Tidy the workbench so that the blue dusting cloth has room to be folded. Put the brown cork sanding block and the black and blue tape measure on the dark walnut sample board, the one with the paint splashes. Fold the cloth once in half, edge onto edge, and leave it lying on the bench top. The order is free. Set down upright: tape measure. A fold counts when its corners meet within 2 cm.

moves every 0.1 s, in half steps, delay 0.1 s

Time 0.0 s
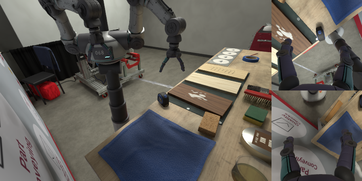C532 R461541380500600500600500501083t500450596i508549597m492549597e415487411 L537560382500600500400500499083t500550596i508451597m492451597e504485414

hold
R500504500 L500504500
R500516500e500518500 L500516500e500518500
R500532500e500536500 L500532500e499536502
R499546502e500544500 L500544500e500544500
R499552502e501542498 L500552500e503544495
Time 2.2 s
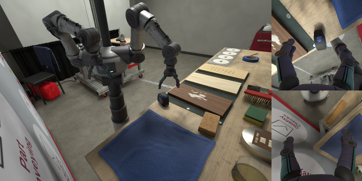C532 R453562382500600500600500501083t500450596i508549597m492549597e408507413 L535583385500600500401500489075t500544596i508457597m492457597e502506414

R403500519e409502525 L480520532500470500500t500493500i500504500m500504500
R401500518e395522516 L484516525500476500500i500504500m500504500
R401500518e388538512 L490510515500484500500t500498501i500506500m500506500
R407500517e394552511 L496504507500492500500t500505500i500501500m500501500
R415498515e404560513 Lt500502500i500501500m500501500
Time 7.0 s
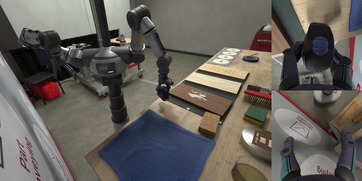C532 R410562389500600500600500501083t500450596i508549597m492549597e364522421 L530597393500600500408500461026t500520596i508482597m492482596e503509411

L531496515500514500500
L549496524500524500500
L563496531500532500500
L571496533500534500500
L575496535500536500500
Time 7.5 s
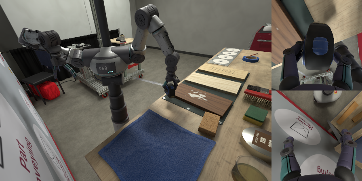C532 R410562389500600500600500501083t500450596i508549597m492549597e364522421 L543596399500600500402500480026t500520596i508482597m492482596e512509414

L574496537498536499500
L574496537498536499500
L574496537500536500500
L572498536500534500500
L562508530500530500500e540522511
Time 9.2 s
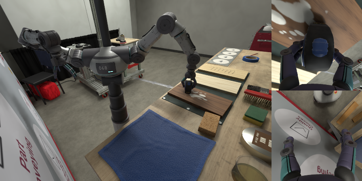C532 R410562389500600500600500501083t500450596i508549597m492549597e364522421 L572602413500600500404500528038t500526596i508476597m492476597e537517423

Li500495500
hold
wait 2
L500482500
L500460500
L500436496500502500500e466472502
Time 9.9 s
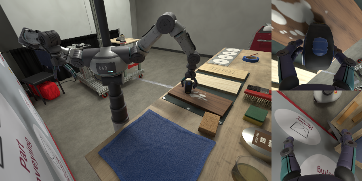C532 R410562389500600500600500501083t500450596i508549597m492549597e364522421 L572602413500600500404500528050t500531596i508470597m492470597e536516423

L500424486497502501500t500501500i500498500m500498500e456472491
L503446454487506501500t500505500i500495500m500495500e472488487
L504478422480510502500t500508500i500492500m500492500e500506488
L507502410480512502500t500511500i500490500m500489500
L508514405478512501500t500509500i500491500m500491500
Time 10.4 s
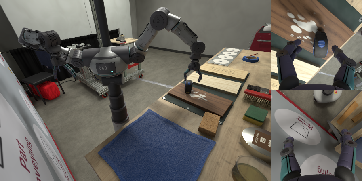C532 R409562389500600500600500501083t500450596i508549597m492549597e364522421 L572587405500600494405502532055t500534596i508467597m492467597e530512422

L506520404477512502500t500506500m500494500
L506520404477512502500
L508520405476512501500
L507520407477512499500
L506518409478512501500
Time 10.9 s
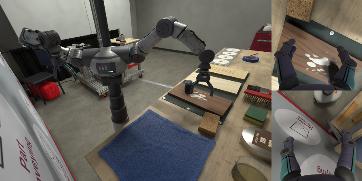C532 R410562389500600500600500501083t500450596i508549597m492549597e364522421 L574592376496596471410509543076t500544596i508457597m492457597e537522416

L506516416480512502500
L506512438485508502500
L504508460490504501500
L501504479493502500500
hold
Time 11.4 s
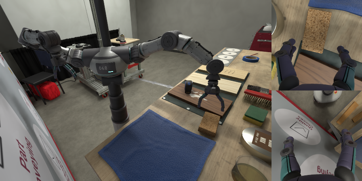C532 R410562389500600500600500501083t500450596i508549597m492549597e364522421 L576596356492590457414515548076t500545596i508457597m492456597e542535409

hold
hold
L498516492
L495536482501502498500
L493552477
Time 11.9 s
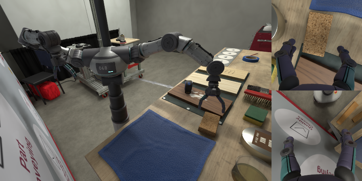C532 R410562389500600500600500501083t500450596i508549597m492549597e364522421 L576596355491589456414516548076t500545596i508457597m492456597e542537408

L493558474
L493552477
L495538482
L496520491
hold
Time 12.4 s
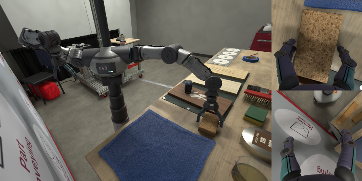C532 R410562389500600500600500501083t500450596i508549597m492549597e364522421 L574611348492590456414516549076t500545596i508457597m492456597e541550403

Lt500495500i500503500m500503500
Lt500494500i500504500m500505500
Li500504500m500505500
L501504498t500494501i500504500m500505500
Lt500494501i500504500m500505500
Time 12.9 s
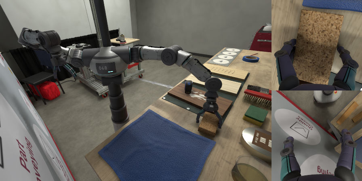C532 R409562390500600500600500501083t500450596i508549597m492549597e364522421 L573611348491590457414515549072t500544595i508460597m492460597e541550403

Li500504500m500505500
Lt500493501i500504500m500505500
Li500504500m500505500
Lt500492501i500504500m500505500
Li500504500m500505500
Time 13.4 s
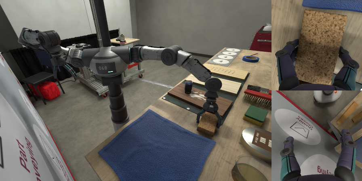C532 R409562390500600500600500501083t500450596i508549597m492549597e364522421 L573611348491590457414515549065t500543595i508466597m492467597e541550403

Lt500492501i500504500m500505500
Lt500497501i500505500m500501500
hold
Lt500495501i500500499
Lt500487502i500504500m500506500
Lt500480501i500509499m500511499
Lt500475500i500514499m500515499
hold
L503498499t500475499i500515498m500516498
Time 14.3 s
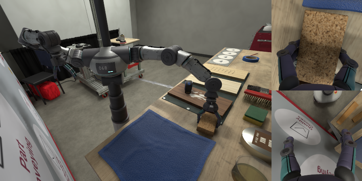C532 R409562390500600500600500501083t500450596i508549597m492549597e364522421 L573611348491590457414515549058t500540595i508471597m492470597e541550403

L503486499
L501470498t500477499i500516498
L500458500
L499460502
L499468502
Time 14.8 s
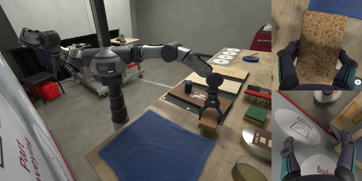C532 R410562389500600500600500501083t500450596i508549597m492549597e364522421 L574605348492590456414516549057t500539596i508471597m492470597e541546403

L502480501
hold
L500498500
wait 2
L506498516500494500500
L515498536500486500500
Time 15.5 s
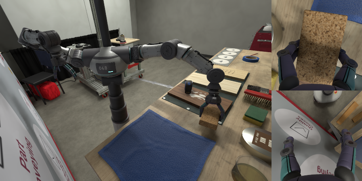C532 R410562389500600500600500501083t500450596i508549597m492549597e364522421 L574601348492590456414516549057t500539596i508471597m492470597e541543404

L525498558500478500500
L533498575500470500500
L538498583500466500500
L538498586500466500500
L537498587500466500500
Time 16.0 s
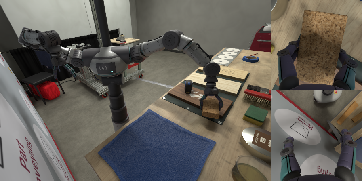C532 R410562389500600500600500501083t500450596i508549597m492549597e364522421 L581601364502589455405516528057t500539596i508471597m492470597e544533414

L537498585500466500500
L531508567500472500500
L523522550502480501500
L512528526502490501500
L503526507t500483500i500512499m500512499
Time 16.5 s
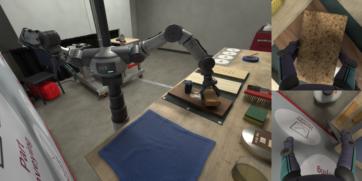C532 R410562389500600500600500501083t500450596i508549597m492549597e364522421 L590603385514590458401515501057t500539596i508471597m492470597e548529425

L500516500t500494501i500504500m500504500
Lt500500501i500499500m500499500
Lt500501500
Lt500502500
L500508500i500499500m500499500
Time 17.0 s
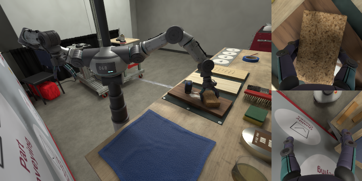C532 R409562389500600500600500501083t500450596i508549597m492549597e364522421 L591606386513590458401515500060t500540596i508468597m492468597e549531425

Lt500504500i500498500m500498500
Lt500507500i500491500m500492500
Lt500509500i500489500m500490500
Li500492500m500492500
Lt500509499m500496500
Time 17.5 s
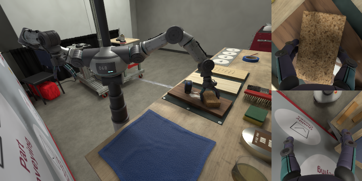C532 R409562390500600500600500501083t500450596i508549597m492549597e364522421 L591606386513590458401514500066t500541596i508463597m492463597e549531425

Lt500509498
hold
Lt500509497
hold
Lt500509497
Lt500509497
L497508501t500509497
L496494507
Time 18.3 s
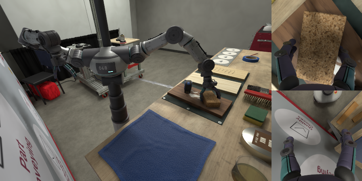C532 R409562390500600500600500501083t500450596i508549597m492549597e364522421 L591606386513590458401514500074t500544596i508458597m492457597e549531425

L491474514t500501500i500501500m500501500
L482446517501496498500t500490502i500505500m500505500
L470434514503492502500t500485502i500508500m500508500e455440496
L454458487507484507500t500485501i500510500m500510500
L440488457511474509500i500511500m500511500
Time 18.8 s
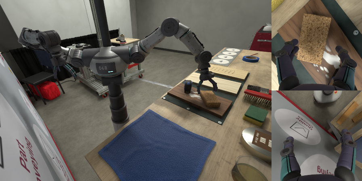C532 R410562390500600500600500501083t500450596i508549597m492549597e364522421 L587596389514590459401514497068t500541596i508462597m492461597e543522426

L432506443512470510500t500494500i500511500m500511500
L431510440514472511500t500496500i500504500m500509500
L431512440513472513500t500495500i500505500m500505500
L431512440511470512500t500494500i500504500m500503500
L431512440511470512500t500502500i500503500m500503500
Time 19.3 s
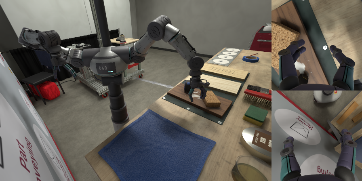C532 R410562389500600500600500501083t500450596i508549597m492549597e364522421 L567597373513596476405505470043t500529596i508474597m492475597e526520407

L431512440511472512500t500495500i500508499m500508499
L431512440514472511500t500498500i500501500m500501500
L433510441514470511500i500502499m500502499
L433510441511470512500t500498500i500498500m500497500
L435512442511470512500i500498500
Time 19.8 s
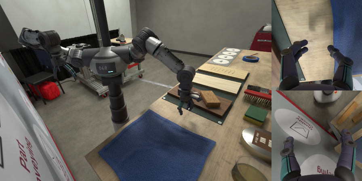C532 R410562389500600500600500501083t500450596i508549597m492549597e364522421 L548600357507599491417501445035t500526596i508479597m492479597e508530392

L442520447511472512500
L451528455509478508500
L469536471506486506500
L486542489502492504500
L497540498
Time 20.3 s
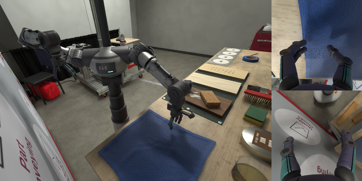C532 R409562389500600500600500501083t500450596i508549597m492549597e364522421 L535608345500600500429500430036t500524596i508477597m492477597e504543386

L500532500
L500518500
hold
hold
L502512501500500500500i500501501
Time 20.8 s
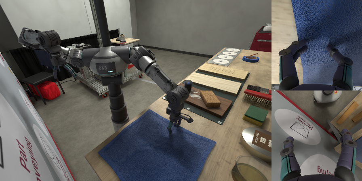C532 R409562390500600500600500501083t500450596i508549597m492549597e364522421 L534612345500600500430500429036t500524596i508476596m492476596e504547385

Lm500501501
L503512502
L511508509
L522504521t500499500m500500502
L534504533
L543504541m500496502
L543504544i500496501m500495501
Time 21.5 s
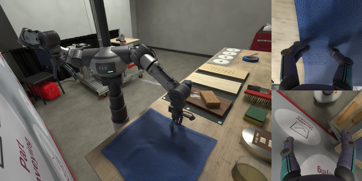C532 R409562389500600500600500501083t500450596i508549597m492549597e364522421 L537612348500600500429500429034t500526596i508480596m492480596e506544386

L543504541t500497499m500493501e517490506
L537504535i500495501m500492501
L528504527m500492501
L515504517t500498500i500495501m500492501
Li500495501
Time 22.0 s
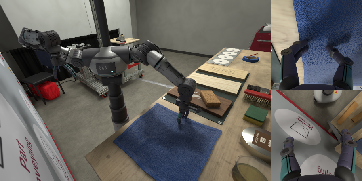C532 R409562389500600500600500501083t500450596i508549597m492549597e364522421 L548612358500600500430500429033t500523595i508478597m492479597e510541388

Lm500493501
Lt500500501i500495501
L503502502
L503486502
L499466502t500498500i500501500m500499500
L474456496t500497499i500504499m500504499
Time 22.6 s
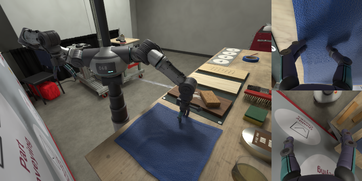C532 R410562389500600500600500501083t500450596i508549597m492549597e364522421 L548611359500600500430500429038t500523596i508474598m492473597e510540388

L445456486i500505499m500504499
L421472479500498500500t500498500i500505500m500505500
L406488476i500503500m500505500
L402496476t500494499i500504499
L400498475500498500500t500500501i500501500m500501500
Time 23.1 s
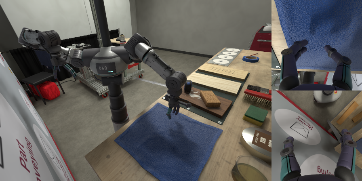C532 R410562389500600500600500501083t500450596i508549597m492549597e364522421 L532602354500600500430500428030t500520596i508479597m492478597e497533390

L401498473t500501500m500502500e451496510
L403498474m500501500e468492510
L403498474500498500500e475494510
L401498473e477500507
L401496473e479506503
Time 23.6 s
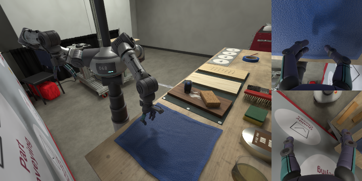C532 R410562389500600500600500501083t500450596i508549597m492549597e364522421 L504602347501600500431500427028t500520596i508480597m492480597e485532392

L402498476e481512500
L406498476499498502500e486518496
L415498477e491524492
L434498482502498501500e495528492
L455498488e495524492
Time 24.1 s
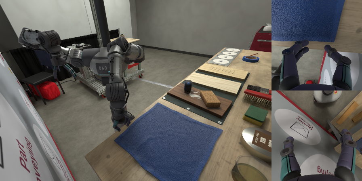C532 R410562389500600500600500501083t500450596i508549597m492549597e364522421 L478601340500600499432500427028t500520596i508480597m492480597e480537391

L477498495500498500500e498512496
hold
hold
hold
L509512494498500499500
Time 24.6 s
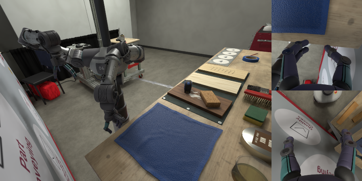C532 R410562389500600500600500501083t500450596i508549597m492549597e364522421 L472601338500600500433500426028t500520596i508480597m492480597e479540390

L516524489498498496500
L523534486497498493500e516528486
L526542485497498493500
L516540489498498496500
L507530497
